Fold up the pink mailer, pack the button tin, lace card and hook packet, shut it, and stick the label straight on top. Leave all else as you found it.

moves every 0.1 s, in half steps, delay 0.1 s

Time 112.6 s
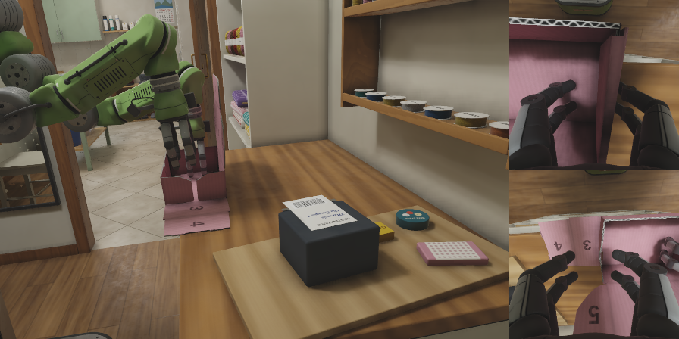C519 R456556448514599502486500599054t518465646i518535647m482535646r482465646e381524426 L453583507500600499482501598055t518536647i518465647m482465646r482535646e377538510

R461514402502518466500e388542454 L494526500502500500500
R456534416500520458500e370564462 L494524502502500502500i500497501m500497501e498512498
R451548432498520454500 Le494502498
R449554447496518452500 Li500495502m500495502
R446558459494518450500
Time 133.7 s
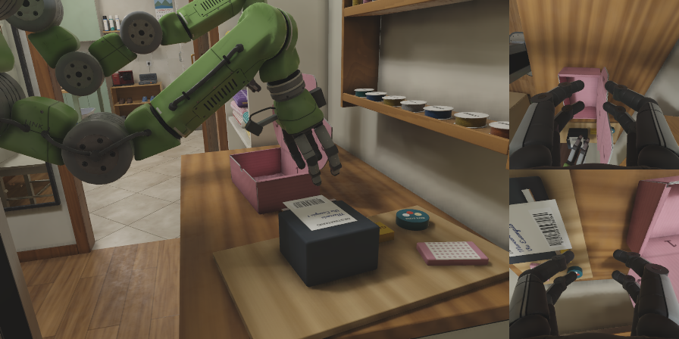C519 R527554414534593517475492596057t518463647i518536646m482536647r482464646e439533390 L504527507506599487594499533030t518523647i518478647m482477647r482523647e430489493

R606502482494508491500
R608502492494506489500m500506500
R607502496494506489500
R600500499494506489500
R563498501
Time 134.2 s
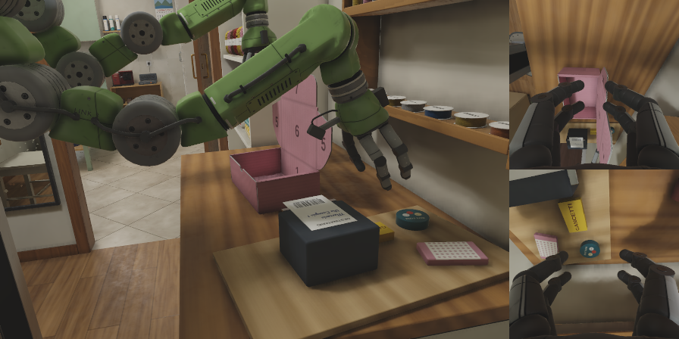C519 R558555409541591509481499598075t518455647i518546646m482546647r482454646e461526392 L504527507506599487594498533030t518523647i518478647m482477647r482523647e430489493

R522498503
hold
hold
hold
hold
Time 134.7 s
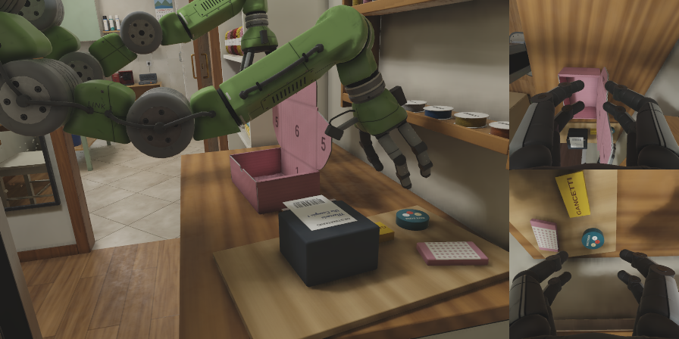C519 R561555410543590508481500598075t518455647i518546646m482546647r482454646e462525392 L504527507506599487594499533030t518523647i518478647m482477647r482523647e430489493

R500500502
hold
hold
hold
R512528502
R528558504
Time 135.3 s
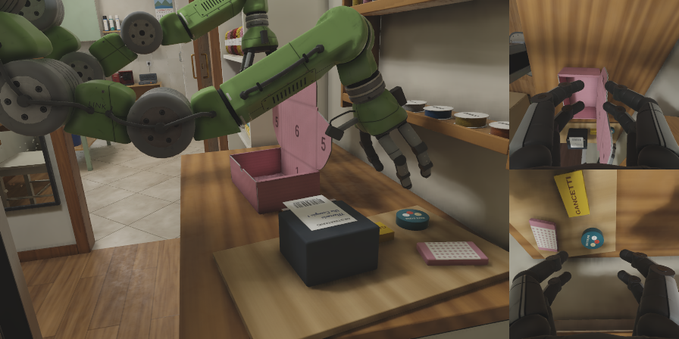C519 R562555410543590508481500598075t518455647i518546646m482546647r482454646e463525392 L504527507506599487594499533030t518523647i518478647m482477647r482523647e430489493

R534574505
R532568505
R527562506
R522552505
R516540503
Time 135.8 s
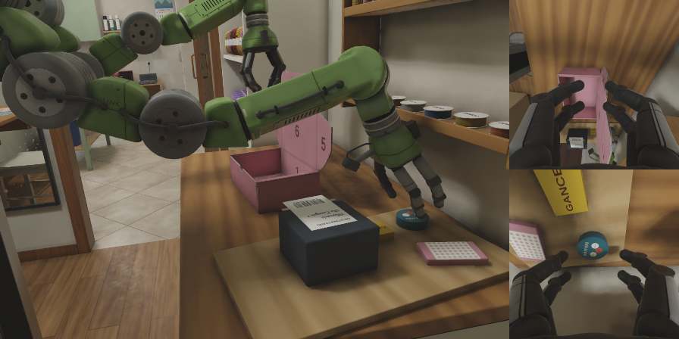C519 R570573411543590508481500598075t518454647i518546646m482546647r482454646e468525393 L504527507506599487594499533030t518523647i518478647m482477647r482523647e430489493

R512528502
R506514501
hold
hold
Rt500503500i500497500m500497500r500503500
Rt500508500i500491500m500492500r500509500
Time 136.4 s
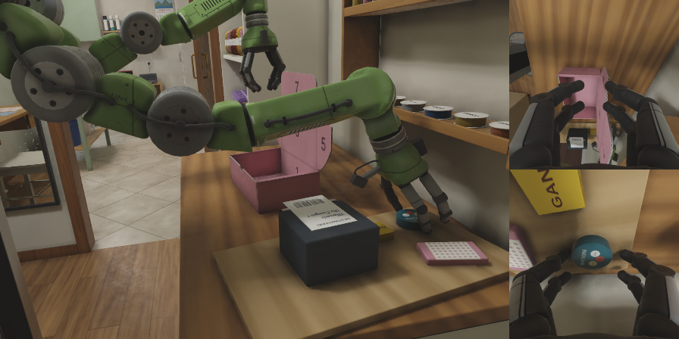C519 R573578412543590508481500598075t518454647i518546646m482546647r482454646e469525393 L504527507506599487594499533030t518523647i518478647m482477647r482523647e430489493

Rt500512500i500488500m500488500r500512500
Rt500512500i500488500m500488500r500512500
Rt500504500i500488500m500488500r500512500
Rt500496500i500488500m500489500r500511500
Rt500503500i500497500m500498500r500502500
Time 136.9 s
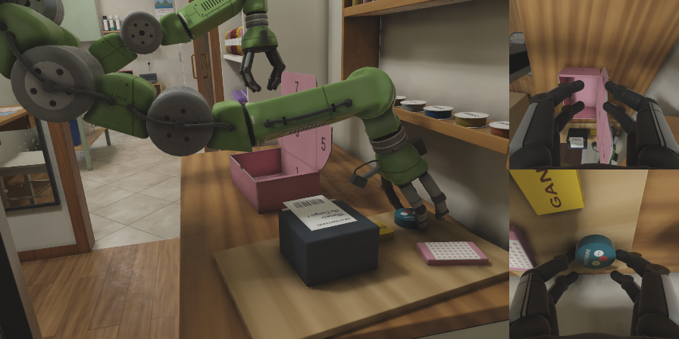C519 R573578412543590509481500598055t518466647i518537647m482531647r482469646e469525393 L504527507506599487594499533030t518523647i518478647m482477647r482523647e430489493

Rt500510498i500493499m500494498r500505498
Rt500517496i500488497m500490496r500510496
Ri500484497m500488496r500512497
Rt500515497i500480496m500489497r500511497
Rm500494499r500506499
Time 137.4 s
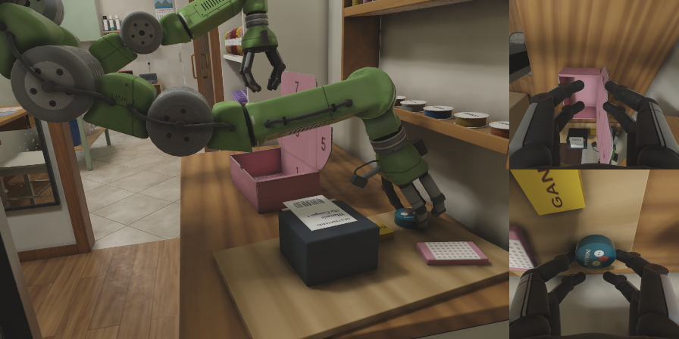C519 R573578412543590508481500598052t518469646i518536646m482518643r482482643e469525393 L504527507506599487594499533030t518523647i518478647m482477647r482523647e430489493

hold
hold
hold
hold
R480466498
R464430494
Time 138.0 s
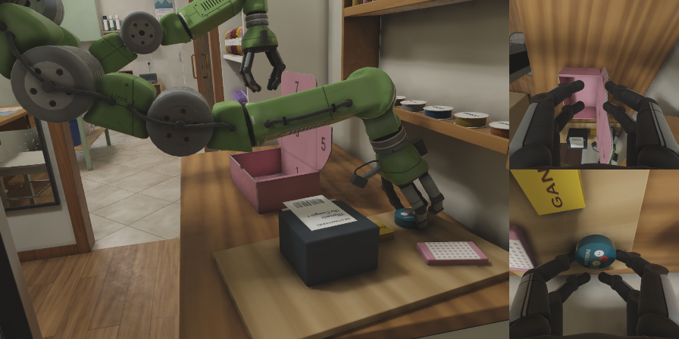C519 R571577412543590508481500598051t518469646i518536646m482514643r482486642e468526393 L504527507506599487594499533030t518523647i518478647m482477647r482523647e430489493

R457404493
R453404492
R436416495
R419434497502498502500
R402460502503494503500
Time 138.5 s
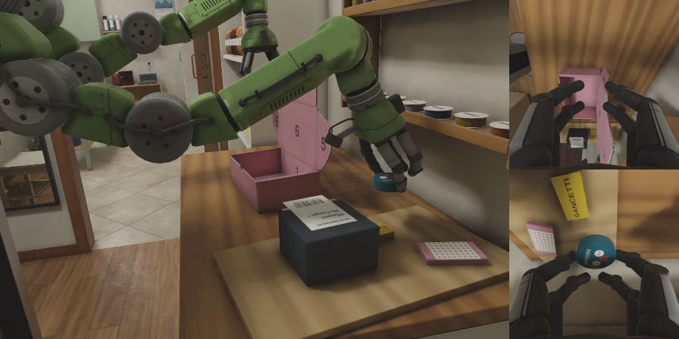C519 R559557410544590508481500598051t518469646i518536646m482514643r482486642e461527392 L504527507506599487594499533030t518523647i518478647m482477647r482523647e430489493

R390482505504494501500
R383494510503494503500
R386496517503494503500
R394498537503492503500
R404500559503494503500
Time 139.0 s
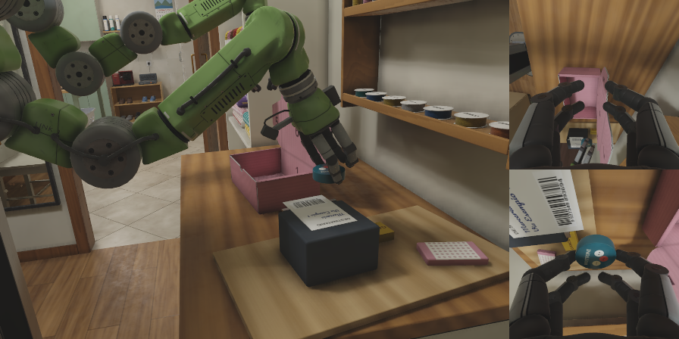C519 R531554413542590514476497597051t518469646i518536646m482514643r482486642e441535390 L504527507506599487594499533030t518523647i518478647m482477647r482523647e430489493

R423500582503494503500
R443500596
R455502605503496503500
R463502609
R465500609502496500500
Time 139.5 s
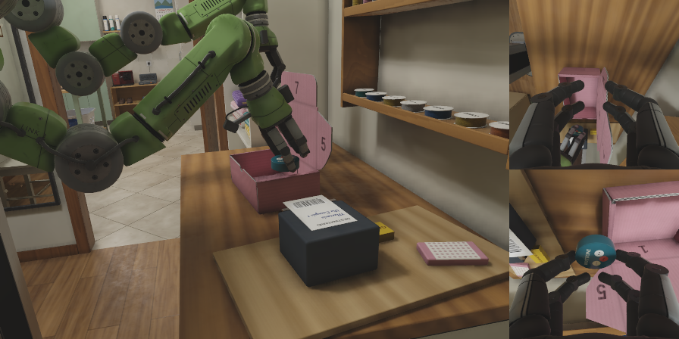C519 R514554439540590517472494596051t518469646i518536646m482514643r482486642e431538396 L504527507506599487594499533030t518523647i518478647m482477647r482523647e430489493

R465500609502496500500
R465500609
R465502607504498501500
R467506606504496501500
R469516600
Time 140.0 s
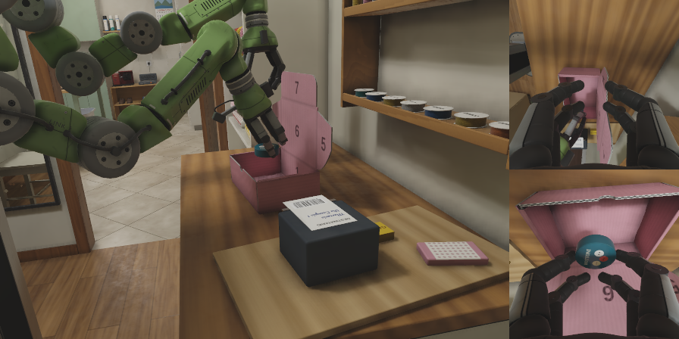C519 R506555465540590519470493595051t518469646i518536646m482514643r482486642e432537405 L504527507506599487594499533030t518523647i518478647m482477647r482523647e430489493

R477542571
R487568534502498498500
R494586509
R498584500
R499572496
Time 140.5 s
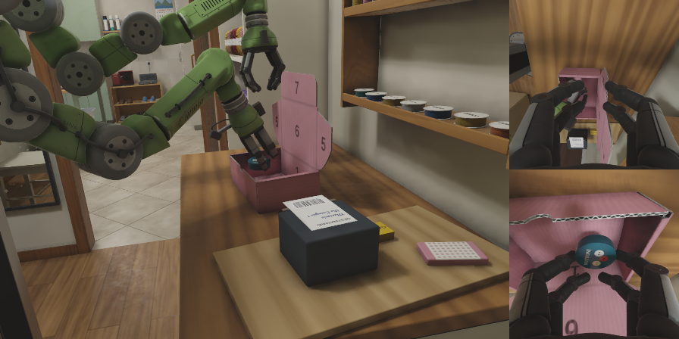C519 R502572478539590520469493595051t518469646i518536646m482514643r482486642e430541409 L504527507506599487594499533030t518523647i518478647m482477647r482523647e430489493

R501552496502500500500t500510498i500485497
R501528496t500503499i500495499
Rt500499500i500501500m500501500r500499500
Rt500499500i500501500m500502500r500498500
Rt500498500i500502500m500503500r500497500
